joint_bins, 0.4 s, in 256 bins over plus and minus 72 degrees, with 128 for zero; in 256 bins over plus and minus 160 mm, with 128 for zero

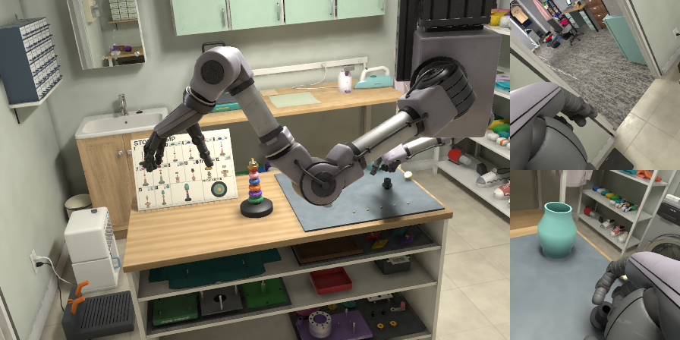R joints -48 20 119 -23 -87 154, 127 -476 98, 32 -20 -93, -61 -79 -4, 20, tips 16 22 108, 23 71 109, 5 43 74, -11 40 66, -27 38 60. L joints 57 26 95 27 -114 3, 593 425 535, 0 0 -100, -100 0 0, 96, tips 15 12 123, 26 -105 124, 5 -106 125, -16 -106 122, -40 -102 103. Torso joints 801. Base. Camera 254 1270 901, 19 -89 -41, -98 -18 -8

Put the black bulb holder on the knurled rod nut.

113 136 124 132 140 145 53 128 128 128 128 128 128 128 128 128 128 128 128 128 128 128 128 128 128 128 128 128 255 128 128 128 128 128 128 128 128 128 128 128 128 128 128 128 128 128 128 128
